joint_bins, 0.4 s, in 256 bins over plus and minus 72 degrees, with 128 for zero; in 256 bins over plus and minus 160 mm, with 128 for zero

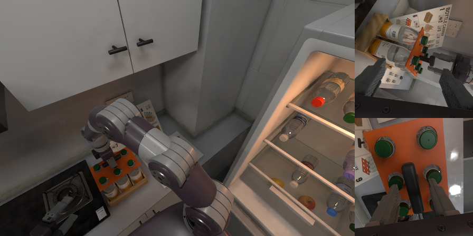R joints -22 44 15 79 0 42 -70, 501 -15 1072, 0 -1 -100, -100 -3 0, 50. L joints 38 28 57 100 -85 -68 -95, 394 190 1067, 62 -69 -38, 26 -28 93, 94. Torso joints 883. Base. Head -36 46. Camera 8 -45 1760, 56 -41 -72, -59 -81 0

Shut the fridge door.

130 115 128 136 129 130 138 136 128 128 128 128 128 128 128 255 128 128 128 128 128 128
